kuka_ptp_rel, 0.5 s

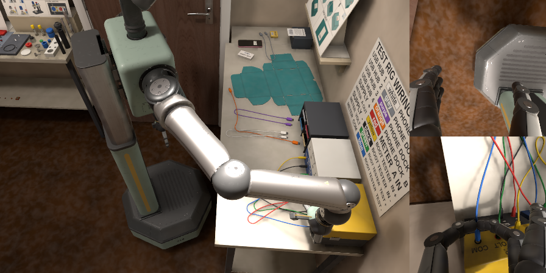R joints 105 83 -114 64 -80 17 5, 410 -670 907, 9 17 -98, 39 90 19, 0, tips 0 -10 130, 23 95 136, 0 5 132, -23 95 136. L joints 29 41 -128 90 -3 -41 -150, 97 254 470, 0 0 -100, 0 -100 0, 126, tips 0 76 145, 23 -74 147, 0 -74 147, -23 -74 147. Torso joints 732. Base. Camera -42 -901 1891, 20 58 -79, 93 -36 -2

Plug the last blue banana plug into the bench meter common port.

R: PTP_REL {A1 -1.35, A2 -3.11, A3 -0.38, A4 -4.28, A5 0.56, A6 2.03, A7 -1.08}
R: SET_thumb({thumb_x 0.0, thumb_y 1.2, thumb_z -1.3})
R: SET_index({index_x 0.0, index_y -3.8, index_z 2.2})
R: SET_middle({middle_x 0.0, middle_y -3.5, middle_z -1.9})
R: SET_ring({ring_x 0.0, ring_y -4.2, ring_z 2.1})
L: PTP_REL {A1 0.04, A2 -0.02, A3 0.10, A4 0.01, A5 -0.26, A6 0.00, A7 0.11}
